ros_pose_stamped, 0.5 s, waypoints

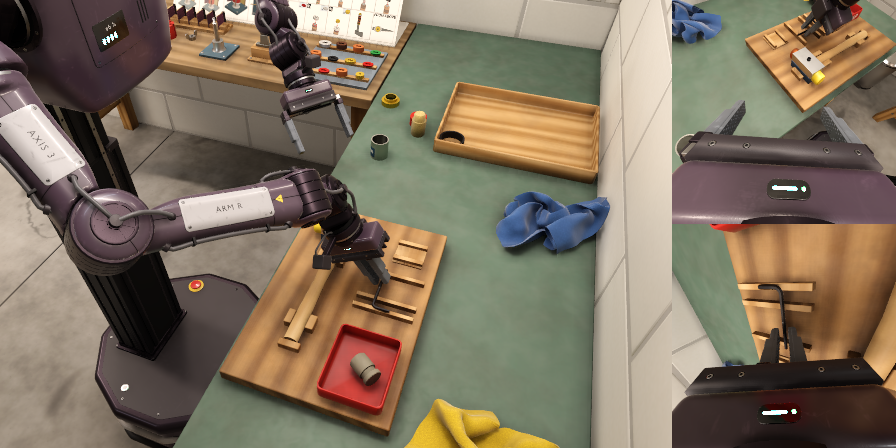R 570 -10 55, 51 6 -86, -86 0 -51, 12. L 363 244 146, 58 -49 -65, -64 -77 0, 110. Base. Camera 715 -612 825, -25 65 -71, 94 35 -1
right_pose: {position: {x: 0.5699, y: -0.0100, z: 0.0548}, orientation: {x: -0.688, y: 0.676, z: -0.166, w: 0.205}}
right_gripper: {position: 0.0125}
left_pose: {position: {x: 0.3631, y: 0.2438, z: 0.1461}, orientation: {x: 0.853, y: -0.310, z: 0.395, w: 0.145}}
left_gripper: {position: 0.1100}
base: {forward: 0.0000, left: 0.0000, turn_left: 0.000}

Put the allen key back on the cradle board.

right_pose: {position: {x: 0.5210, y: -0.0444, z: 0.1230}, orientation: {x: -0.674, y: 0.658, z: -0.218, w: 0.255}}
right_gripper: {position: 0.0730}
left_pose: {position: {x: 0.3631, y: 0.2438, z: 0.1461}, orientation: {x: 0.852, y: -0.310, z: 0.395, w: 0.145}}
